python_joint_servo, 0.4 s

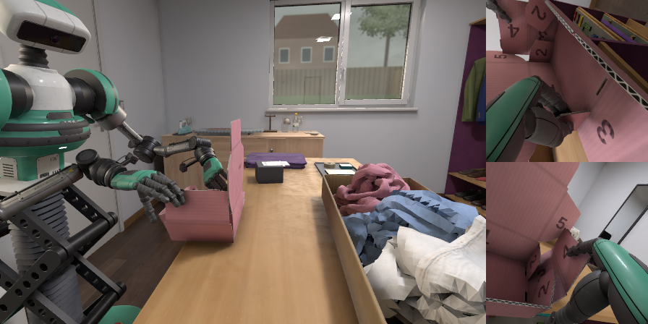R joints 0 24 -35 134 -43 -70 62, 454 -128 893, 58 -6 -81, 78 -25 57, 96, tips 15 -12 123, 21 104 124, 4 107 125, -13 107 122, -28 104 102. L joints 27 37 -29 105 58 -53 -74, 548 124 835, 64 1 -77, -1 100 1, 0, tips 10 -40 123, 18 -51 124, 4 -52 124, -13 -52 122, -32 -51 109. Torso joints 245. Base. Camera 709 -684 1131, -13 97 -21, 99 13 -1
right.servo_j([-0.001, 0.417, -0.617, 2.340, -0.753, -1.221, 1.085])
right.gripper.move(0.096)
right.move_thumb(0.015, -0.012, 0.123)
right.move_index(0.021, 0.104, 0.124)
right.move_middle(0.004, 0.107, 0.125)
right.move_ring(-0.013, 0.107, 0.122)
right.move_little(-0.028, 0.104, 0.102)
left.servo_j([0.473, 0.649, -0.508, 1.833, 1.019, -0.923, -1.291])
left.gripper.move(0.000)
left.move_thumb(0.010, -0.040, 0.123)
left.move_index(0.018, -0.051, 0.124)
left.move_middle(0.004, -0.052, 0.124)
left.move_ring(-0.013, -0.052, 0.122)
left.move_little(-0.032, -0.051, 0.109)
torso.move(0.245)
base.move(0.000, 0.000, 0.000)

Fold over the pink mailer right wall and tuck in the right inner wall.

right.servo_j([0.147, 0.359, -0.687, 2.231, -0.716, -1.214, 0.961])
right.move_index(0.021, 0.105, 0.124)
right.move_middle(0.005, 0.106, 0.125)
right.move_ring(-0.012, 0.106, 0.122)
left.servo_j([0.473, 0.640, -0.518, 1.796, 1.032, -0.926, -1.303])
left.move_thumb(0.019, -0.067, 0.110)
left.move_index(0.019, -0.038, 0.118)
left.move_middle(0.005, -0.045, 0.121)
left.move_ring(-0.012, -0.047, 0.119)
left.move_little(-0.027, -0.049, 0.108)
torso.move(0.244)
